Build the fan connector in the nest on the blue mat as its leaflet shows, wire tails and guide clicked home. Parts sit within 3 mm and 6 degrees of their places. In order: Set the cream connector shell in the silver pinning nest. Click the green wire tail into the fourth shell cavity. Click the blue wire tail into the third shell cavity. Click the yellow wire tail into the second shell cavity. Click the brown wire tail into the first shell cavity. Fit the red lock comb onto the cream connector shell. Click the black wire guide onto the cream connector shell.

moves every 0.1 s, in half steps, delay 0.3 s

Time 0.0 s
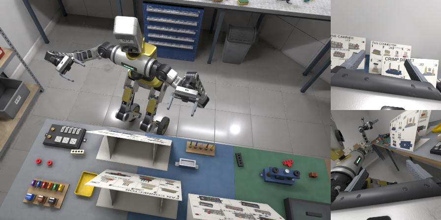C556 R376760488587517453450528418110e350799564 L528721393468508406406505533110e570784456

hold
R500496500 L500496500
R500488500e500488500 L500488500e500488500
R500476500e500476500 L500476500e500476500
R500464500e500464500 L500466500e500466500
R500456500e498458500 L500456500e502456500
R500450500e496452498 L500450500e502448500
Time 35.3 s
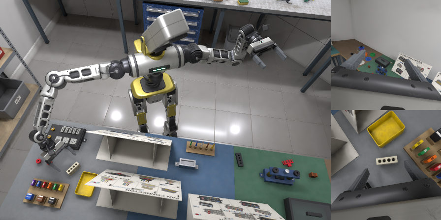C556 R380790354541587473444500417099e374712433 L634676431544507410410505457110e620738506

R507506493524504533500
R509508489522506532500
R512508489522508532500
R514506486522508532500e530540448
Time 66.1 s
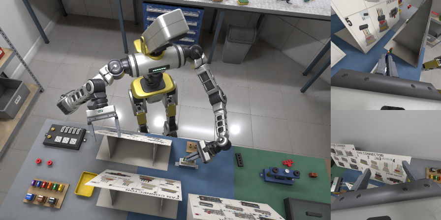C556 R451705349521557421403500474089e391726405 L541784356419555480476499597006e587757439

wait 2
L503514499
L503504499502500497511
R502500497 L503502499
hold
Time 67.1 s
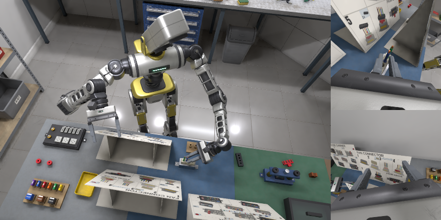C556 R451705349521557421403500474089e391726405 L541784357419555481477500597017e587757439

hold
L500498500
L497498501
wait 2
L500500500
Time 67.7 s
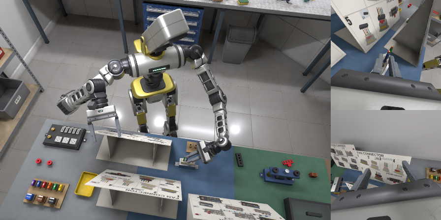C556 R451705349521557421403500474089e391726405 L541784356419556481477500597017e587756439

hold
L509494501
L521484505
L533474508
L539470510
L540470512500496500500e520498516
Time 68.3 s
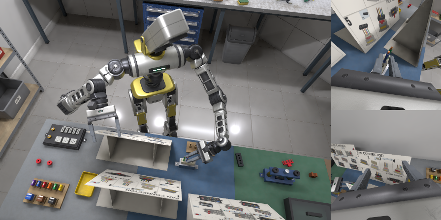C556 R451705349521557421403500474089e391726405 L542783357419556481477500597017e589756440

L538476516500490500500
L542486523500480500500
L550494536500472500500
L553496543500466500507
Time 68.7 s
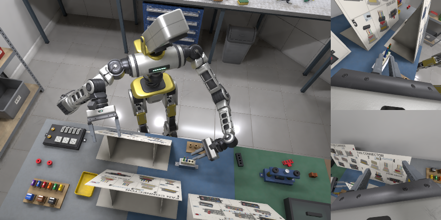C556 R451705349521557421403500474089e391726405 L549777359419556480476500597017e592755442

L550498541500464500500
L543498536502464501500
L538500530502464501500
L535500526500464500500
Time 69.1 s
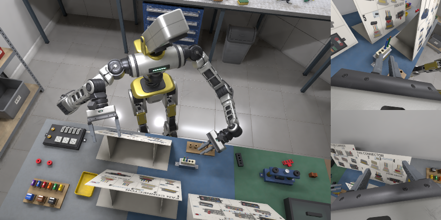C556 R451705349521557421403500474089e391726405 L559775366425556465457500590021e601759456

L532500524500466500500
L530500523500466500500
L529502522500464500500
L530502523500464500500
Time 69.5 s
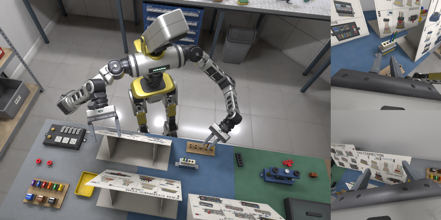C556 R451705349521557421403500474089e391726405 L568775372437556446435500576024e608760472

L532502524500464500500
L534502525500464500500e507494551
L536502529502464501500
L533502527502468501500
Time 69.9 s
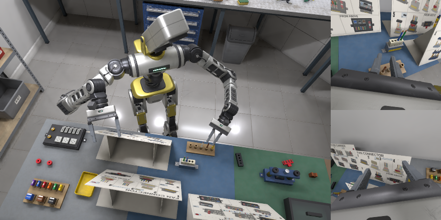C556 R451705349521557421403500474089e391726405 L574775377453556431417500556024e612758485

L524502518500476500500
L513502509500486500500
L507500504
hold
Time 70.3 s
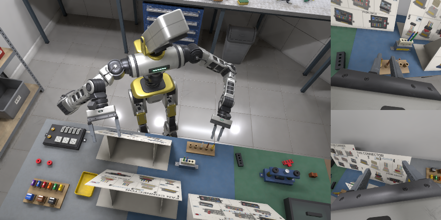C556 R451705349521557421403500474089e391726405 L581775383472556422406500534024e613756495

hold
L500502500500498500500
hold
hold
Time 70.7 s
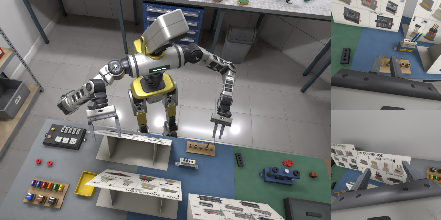C556 R451705349521557421403500474089e391726405 L583775384477556420404500528024e613756498

hold
L497518493
L496538485
L495550482
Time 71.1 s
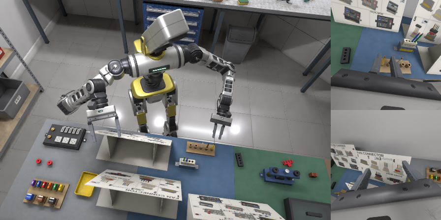C556 R451705349521557421403500474089e391726405 L583776384478556420404500527024e613757498

L495550482
L496544485
L496534488
L498524492
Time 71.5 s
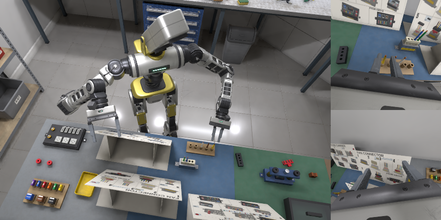C556 R451705349521557421403500474089e391726405 L583782382478556420404500527024e610760496

L499518494
L499510497
hold
L500502500
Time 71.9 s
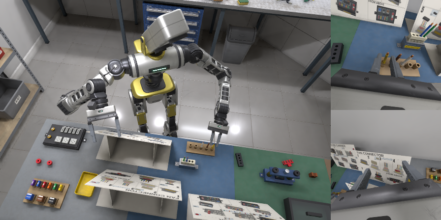C556 R451705349521557421403500474089e391726405 L582790379477556420404500527024e607764494

L500502500500500500476
hold
hold
hold
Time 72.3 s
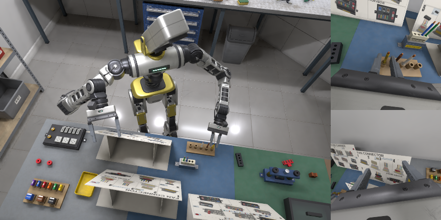C556 R451705349521557421403500474089e391726405 L582791379478556420404500527024e607765494

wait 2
L500482500
L500462500
L500448500
L498446499500502500500
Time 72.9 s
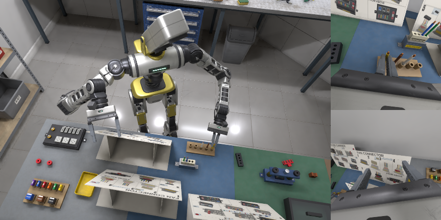C556 R451705349521557421403500474089e391726405 L582791379477556420404500527006e607765494

L496452495500506500500
L492458487500512500500
L484466477500522500500
L477472470500530500500
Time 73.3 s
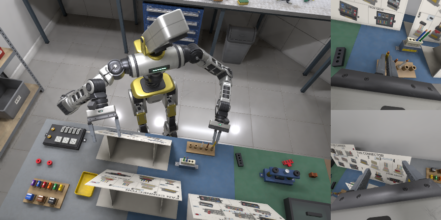C556 R451705349521557421403500474089e391726405 L581781379477556420404500528006e610761492

L473476468500534500500
L476480472499536502500
L477486477499538502500
L479488481497538501500
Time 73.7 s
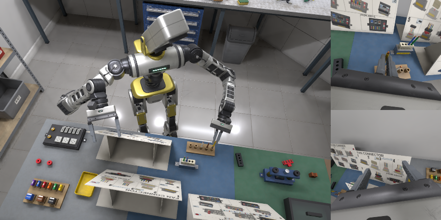C556 R451705349521557421403500474089e391726405 L578774375466556425409500541006e611759485

L481488485498536499500
L485490487500536500500
L485490487500536500500
L483490486500536500500
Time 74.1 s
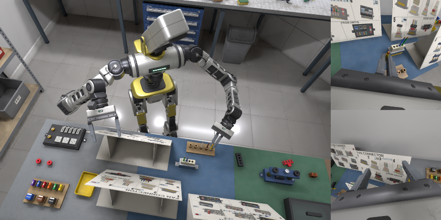C556 R451705349521557421403500474089e391726405 L574771369446555436423500564006e610758474

L481488485500536500500
L482488483500536500500
L481486478499536497500
L480486477499536497500
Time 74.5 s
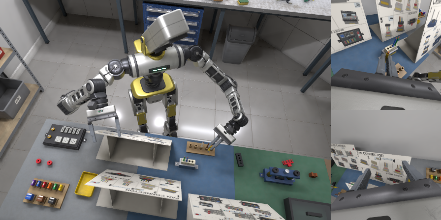C556 R451705349521557421403500474089e391726405 L570769367431555453443500582006e607756463

L483486482500528500500
L489490488500520500500
L494496494500510500500
L499500497500504500500
